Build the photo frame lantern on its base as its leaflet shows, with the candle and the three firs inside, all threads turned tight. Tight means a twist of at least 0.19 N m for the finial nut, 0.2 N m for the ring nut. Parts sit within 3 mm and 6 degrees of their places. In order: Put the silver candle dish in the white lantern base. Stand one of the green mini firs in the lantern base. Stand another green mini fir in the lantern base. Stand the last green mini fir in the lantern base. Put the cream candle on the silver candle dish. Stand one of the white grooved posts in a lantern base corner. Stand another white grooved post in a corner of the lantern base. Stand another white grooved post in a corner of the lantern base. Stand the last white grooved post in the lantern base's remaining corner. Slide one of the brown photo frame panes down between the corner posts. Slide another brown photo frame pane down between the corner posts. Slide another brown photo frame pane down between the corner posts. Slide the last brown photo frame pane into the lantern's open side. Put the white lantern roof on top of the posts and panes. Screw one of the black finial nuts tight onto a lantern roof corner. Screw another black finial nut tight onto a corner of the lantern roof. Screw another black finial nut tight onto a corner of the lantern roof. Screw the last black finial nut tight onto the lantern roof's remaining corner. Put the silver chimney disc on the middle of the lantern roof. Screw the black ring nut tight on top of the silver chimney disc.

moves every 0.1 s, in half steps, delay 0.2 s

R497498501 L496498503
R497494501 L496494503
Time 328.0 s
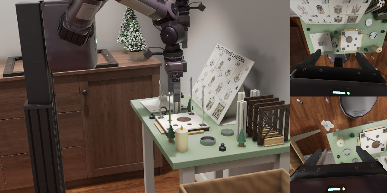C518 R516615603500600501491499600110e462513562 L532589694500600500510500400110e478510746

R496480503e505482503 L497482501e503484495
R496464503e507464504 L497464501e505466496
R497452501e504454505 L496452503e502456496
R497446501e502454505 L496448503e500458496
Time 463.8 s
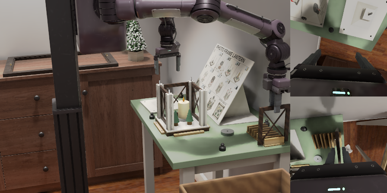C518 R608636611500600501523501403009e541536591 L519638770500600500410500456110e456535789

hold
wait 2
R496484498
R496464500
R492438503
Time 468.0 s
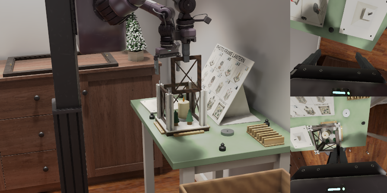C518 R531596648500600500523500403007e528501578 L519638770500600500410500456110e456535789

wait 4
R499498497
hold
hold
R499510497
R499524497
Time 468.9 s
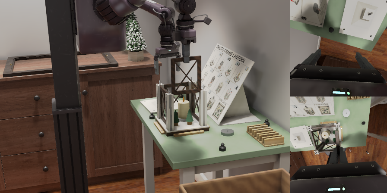C518 R531596648500600500523500403007e528501578 L519638770500600500410500456110e456535789

R498542499
R498558499e520524517
R497568496e522528518
R497570496e523534521
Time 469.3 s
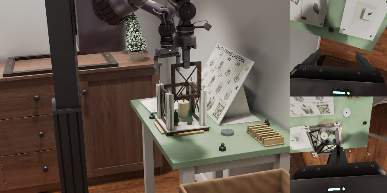C518 R531605648500600500523500403007e531505580 L519638770500600500410500456110e456535789

R496570498502500501500
R498570499
R499564497
R497554496
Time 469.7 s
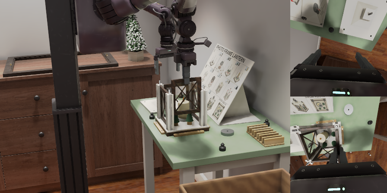C518 R531622648500600500523501403007e536513584 L519638770500600500410500456110e456535789

R497538496
R497524496e506524505
R498514499e504524500
R498508499e504522497
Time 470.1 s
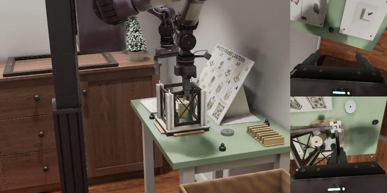C518 R531631648500600500523501403007e538520586 L519638770500600500410500456110e456535789

R499504497e502514501
hold
hold
hold
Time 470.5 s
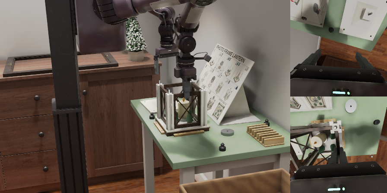C518 R531632648500600500523500403007e538522586 L518638770500600500410500456110e456535789

R499502497500500500515
hold
hold
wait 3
R496496498 L497496496
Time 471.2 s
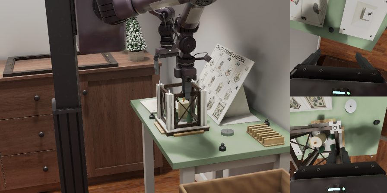C518 R531633648500600500523500403022e539522586 L519638770500600500410500456110e456535789

R496482498 L494496486500502500500
R497466496 L491496470500504500460
R497456496 L486500445501506498460
R501452494 L484506424501506498460
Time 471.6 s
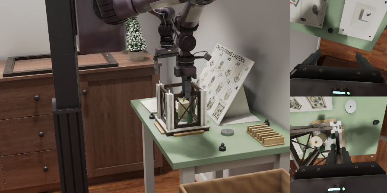C518 R531629648500600500523500403022e538520584 L518638767500600500409500458110e456535789

R515464476 L480508413500508500460
R530484457 L478510409500510500460e544500489
R543500435 L477514406500510500474
R554510420 L478518409500508500500
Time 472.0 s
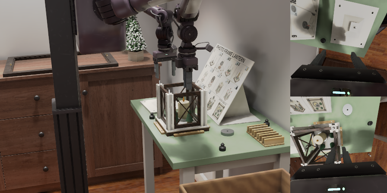C518 R535622643500600500523501403022e534516578 L514640749500600501407500464064e462536788

R558514415e467526433 L481522420500508500500
R558516415e467532438 L485522438500506500500
R555520416e470540446 L489522465498504499500
R556522419 L494520486
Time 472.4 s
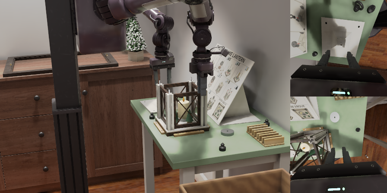C518 R548625625499600501523501403022e527521562 L510645732500600501405500469052e473539784

R555526418 L496512498
R554530422e482528475
R549536429e489530483 L499500502500500500500
R542538438
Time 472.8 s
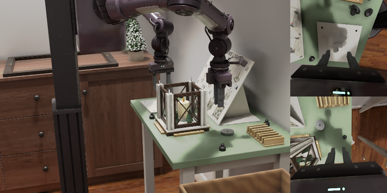C518 R561631607499600501523501403022e521528554 L510648730500600500405501470052e475540783

R527534462
R509528487
R500514500
R497502501
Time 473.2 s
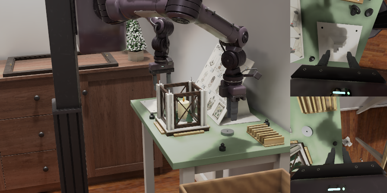C518 R567639598499600501523501403022e521531553 L510648730500600500405500470052e475540783

hold
hold
hold
hold
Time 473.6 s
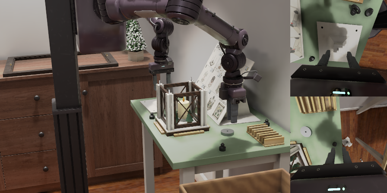C518 R567639598500600501523501403022e521532553 L510648730500600500405500470052e475540783

R498498504 L499498502
hold
hold
R497498501
hold
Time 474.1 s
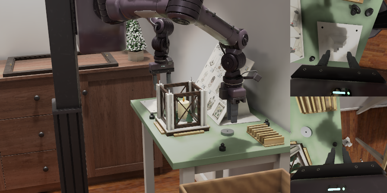C518 R567639599500600501523501403022e521532553 L510648730500600500405500470052e475540783

hold
L501512498
L503528499499500502500
L500542500
L498550499
L498544499e517520489
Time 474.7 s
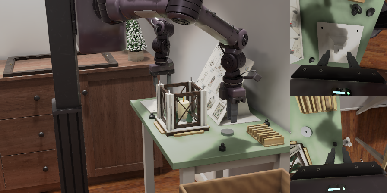C518 R567639599500600501523501403022e521532553 L511652730499600500405499470052e477543782

L497532501e515514490
L497516501e510504494
Le504502497
hold
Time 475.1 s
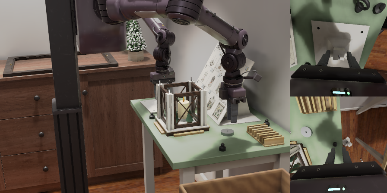C518 R567639599500600501523501403022e521532553 L511661730499600500405499470052e479546780

L497498501500500500460
L497498501500500500460
L498500499501500498460
hold
L497500501500500500460
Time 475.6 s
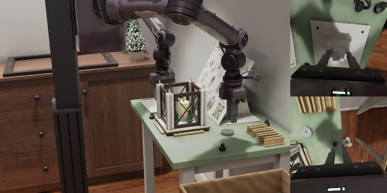C518 R567639599500600501523501403022e521532553 L511661730500600500405500470052e479546780

L497498501500500500465
hold
hold
hold
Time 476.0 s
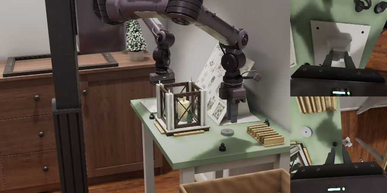C518 R567639599500600501523501403022e521532553 L510661730500600500405500470033e479546780

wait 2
L498480499
L498460499
L501434498
L499412493
L502400488e493454510
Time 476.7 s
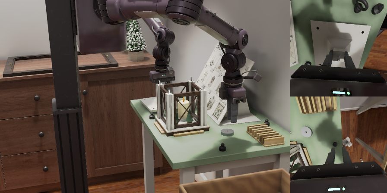C518 R567639599500600501523501403022e521532553 L510655730500600500405500470033e477542782

L503398481e502456501
L506398471e510458494
L508402463499502502500e520458488
L510408451e534446477
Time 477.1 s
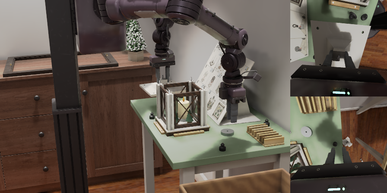C518 R567639599500600501523501403022e521532553 L511634727500600500405500470033e476533783

L514414439500502500500e550424461
L515424429e558422445
L518434419500502500500e558422433
L519450413500504500500e560440425
